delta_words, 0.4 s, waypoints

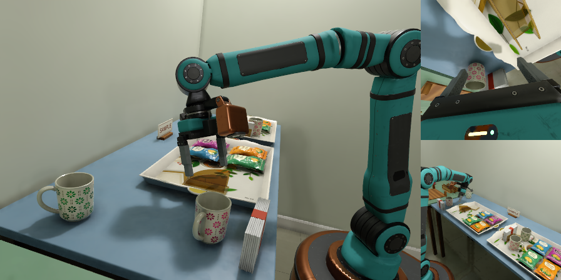R 20 257 582, 26 93 -27, 71 1 70, 110. Camera 366, 3 31 95, 99 -11 0

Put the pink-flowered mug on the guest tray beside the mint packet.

R left 4 up 9 near 75 tipnear 15 cw 22 tipright 10
